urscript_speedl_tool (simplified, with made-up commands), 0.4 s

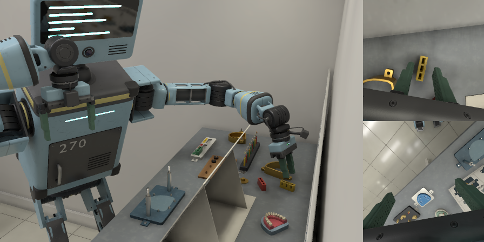R -292 358 894, 0 100 0, 80 0 61, 110. L 387 625 1161, 25 94 -23, -67 0 -74, 34. Base. Camera 693, 0 35 94, 100 0 0

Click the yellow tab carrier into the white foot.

right: speedl(in_tool([0.000, 0.000, 0.000, 0.00, 0.00, 0.00]), a=5)
right: rq_move(0)
left: speedl(in_tool([-0.036, 0.001, 0.079, 0.03, 0.00, -0.01]), a=5)
left: rq_move(175)
set_base([0.000, 0.000, 0.000])
